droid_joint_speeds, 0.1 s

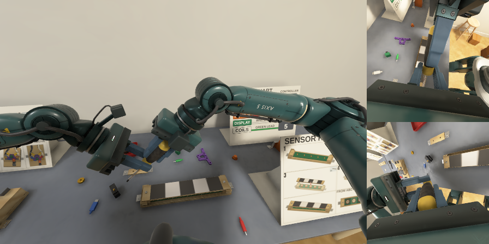R joints 92 36 -76 123 -79 61 88, 342 34 266, -1 66 -75, 0 -75 -66, 29. L joints 105 58 -98 129 -63 47 -28, 344 58 240, 0 -71 -71, -100 1 -1, 26. Torso joints 423. Base. Head -8 34. Camera 117 -12 519, 82 -11 -56, -14 -99 0

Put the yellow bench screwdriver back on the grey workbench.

[0.00, 0.00, 0.00, 0.00, 0.00, 0.00, 0.00, 0.42, 0.00, 0.00, 0.00, 0.00, 0.00, 0.00, 0.00, 1.00, 0.000, 0.000, 0.000, 0.00, 0.00, 0.00]
